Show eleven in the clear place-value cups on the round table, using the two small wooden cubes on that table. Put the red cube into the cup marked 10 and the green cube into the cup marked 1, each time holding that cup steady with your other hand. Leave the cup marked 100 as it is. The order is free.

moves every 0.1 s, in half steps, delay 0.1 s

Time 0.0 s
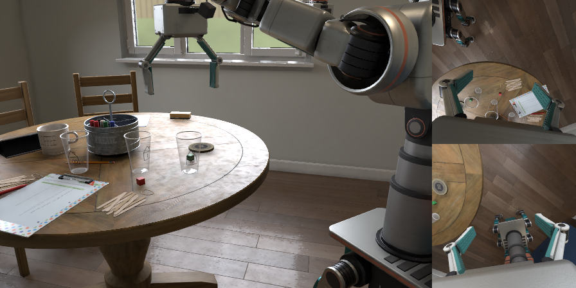C519 R592530594500600500587500549144e675468606 L481537447500600500413500451144e519487521

hold
L498500500
L488496501498500502500
L472490503499502506500e494512499
L452482505495504511500e489516495
L433476509493506515500e485526495
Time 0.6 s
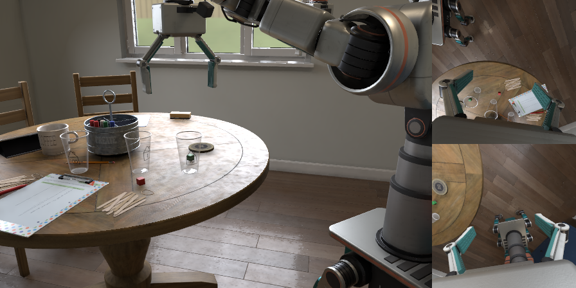C519 R592530594500600500587500549144e675468606 L479536447499600499413499451144e519488521

L413470515494508519500e484530498
L400468523492512521500e481540494
L387464534492516521500e477546488
L380464549490522521500e474552487
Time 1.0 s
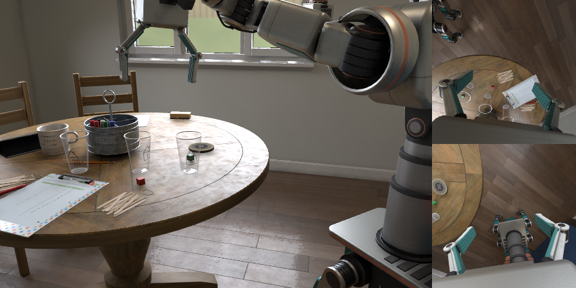C519 R592530594500600500587500549144e675468606 L466531450489599496411488455144e516493520

L380468561490526521500e477558488
L381478575492530517500e476562484
L387490588491532513500e476560480
L398506597493534507500e478560478
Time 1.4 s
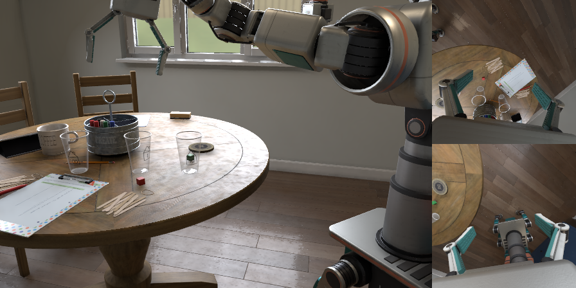C519 R592530594500600500587500549144e675468606 L445525459477597492408476470144e511503518

L412524602492536503500e480560480
L426540604494538497500e481562476
L440556601493536493500e483560476
L457570593495534486500e485556473
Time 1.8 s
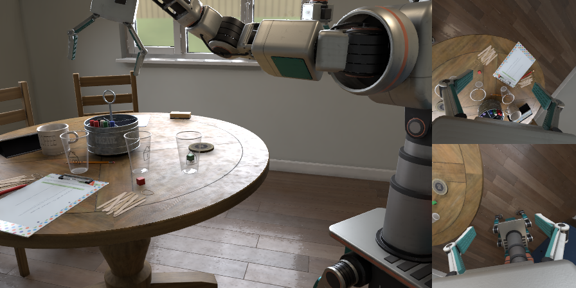C519 R592530594500600500587500549144e675468606 L429528477474596492404474491144e508513514

L472580581494532485500e487554475
L485582570494528483500e490548477
L492582557496524482500e492540479
L501574544496518482500e492532479
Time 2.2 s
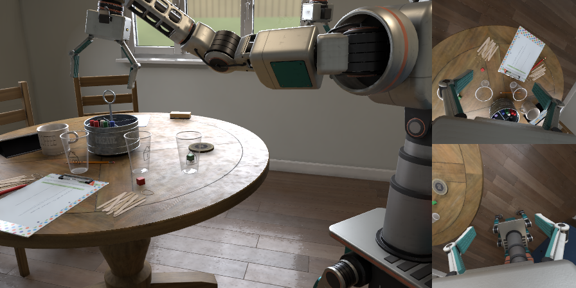C519 R592530594500600500587500549144e675468606 L423541492482598491402483511144e505522509

L503564532498514484500e494526481
L506550521499510488500e495520486
L505534514499508492500e497516492
hold
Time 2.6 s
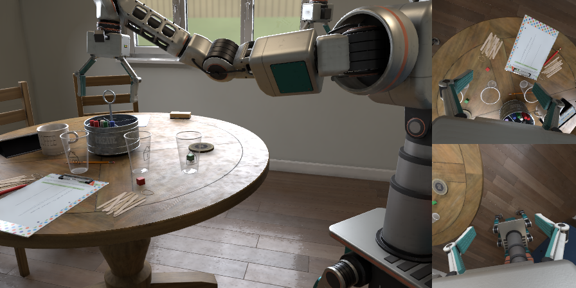C519 R592530594500600500587500549144e675468606 L423553498491599490402493521144e504527506

hold
hold
hold
hold
L498500500
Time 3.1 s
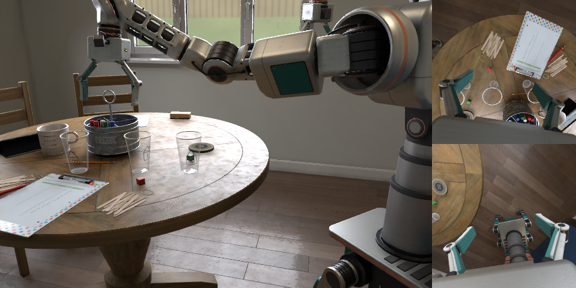C519 R592530594500600500587500549144e675468606 L424555499492599490403495523144e504528505

L496496502500500502500
L490490505500504504500
L485484510503506508500
L479478514503510512500e495504486
L474472521503512514500e494504481
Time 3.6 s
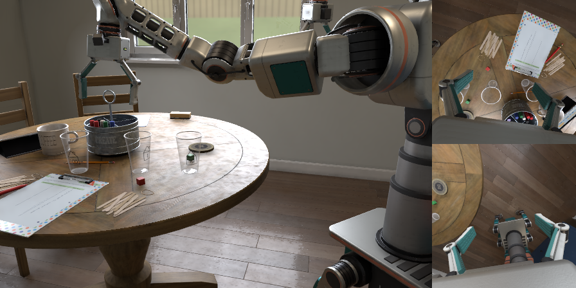C519 R592530594500600500587500549144e675468606 L422553500490599490403493524144e504527505

L473468527504516516500e492504477
L471466533504520516500e491502475
L472466541502524518500e491506473
L475470549502528516500e489502469
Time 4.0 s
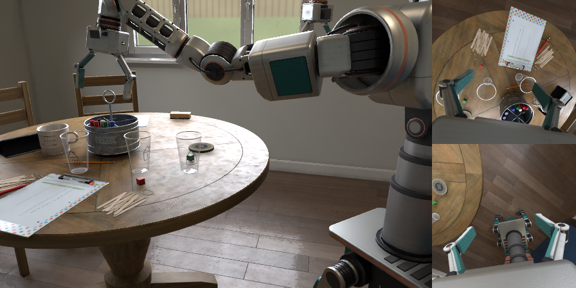C519 R592530594500600500587500549144e675468606 L417547505479598494408483534144e502528500

L480476556501530514500e491502469
L488486560501534512500e491508469
L496498563501536508500e491508467
L505510566498538504500e492510463
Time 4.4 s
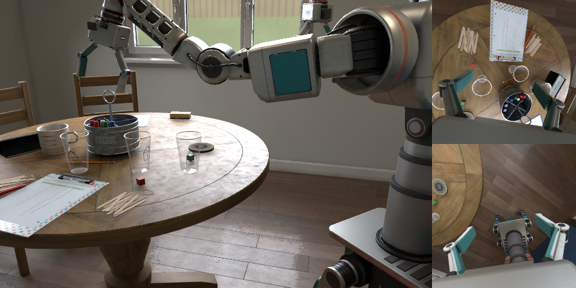C519 R592530594500600500587500549144e675468606 L414543514471596497416476548144e500528496

L513524565498538500500e490508463
L522540560497536494500e490506461
L530554553497534490500e492510461
L537564544497534486500e490506459
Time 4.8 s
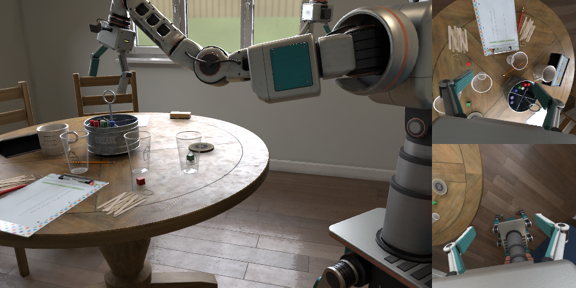C519 R592530594500600500587500549144e675468606 L416547525470595502429476566144e499529490

L542572534496530482500e494508462
L547578523496526478500e494506464
L548578515496522476500e496504466
L547576507496520476500e497504468
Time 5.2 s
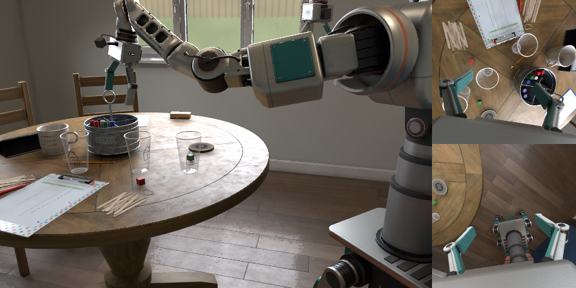C519 R592530594500600500587500549144e675468606 L423558532479598503441485579144e497530484

L546570501496516478500e497504470
L542564494498512478500e497504474
L537554492498510482500e496504480
L529542491498506484500e498502484
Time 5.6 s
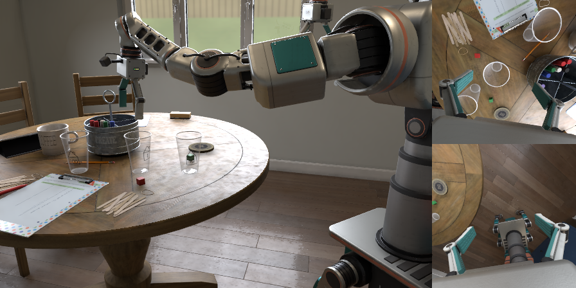C519 R592530594500600500587500549144e675468606 L431571532492600501448495585144e497531479

L522530496499504488500e499500492
L514518495
hold
hold
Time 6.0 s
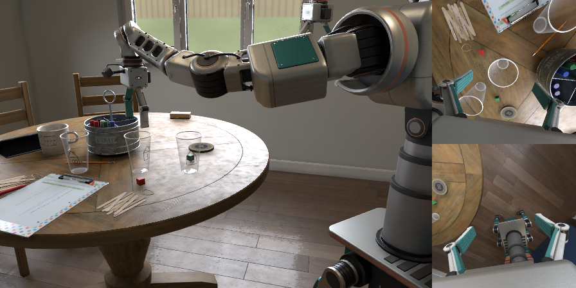C519 R592530594500600500587500549144e675468606 L435578531500600500450500587144e497532476

hold
L500502502500502500464
L500512500
L500526500
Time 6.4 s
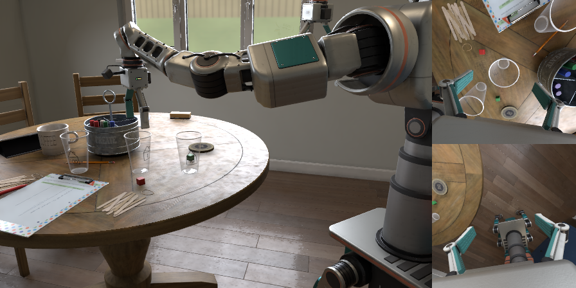C519 R592530594500600500587500549144e675468606 L435578531500600500451500587143e497532476

L500544498
L500554500500500498483
L500550500
L500534500
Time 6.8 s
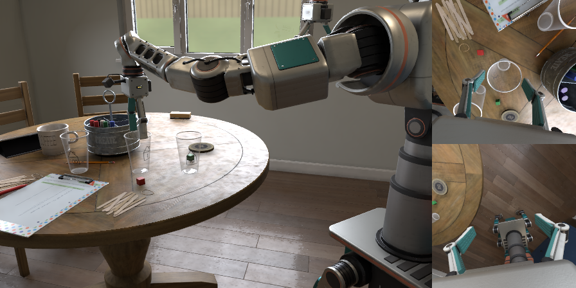C519 R592530594500600500587500549144e675468606 L435585531501600500451500587095e497535476

L500518498
hold
hold
L498500500500500500484
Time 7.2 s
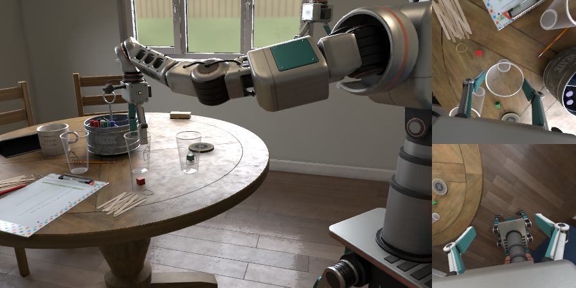C519 R592530594500600500587500549144e675468606 L435589531501600500451500587095e497536476

hold
L500500500
hold
hold
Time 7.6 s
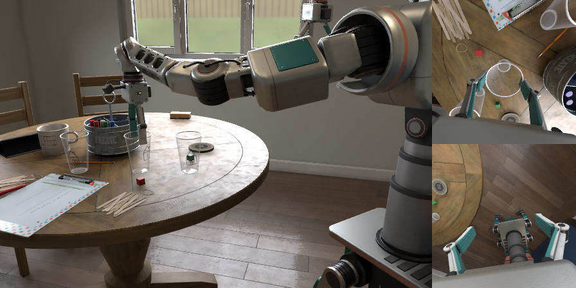C519 R592530594500600500587500549144e675468606 L435589531501600500451500587083e497536476

hold
hold
hold
R491508495502496504460
R483520488503490508500
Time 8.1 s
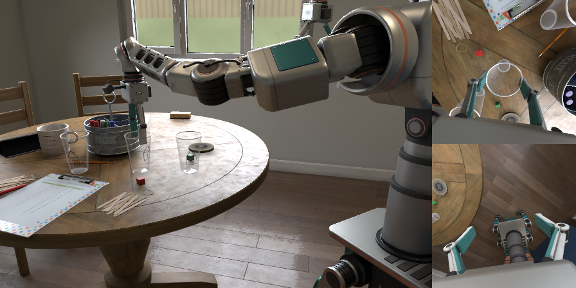C519 R592530594500600500587500549144e675468606 L435589531501600500451500587081e497536476

R465538477506482515500
R453552469508474523500
R442564462511470527500
R437570456511468529500
